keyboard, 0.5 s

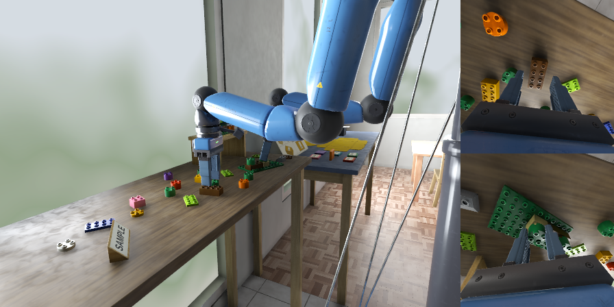R 121 242 1050, -25 97 4, -15 0 -99, 31. L -65 239 780, 0 100 0, -36 0 -93, 50. Base. Camera 1198, -1 21 98, 100 4 0

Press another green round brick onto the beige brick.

R> a2 r6 x31 L> f13
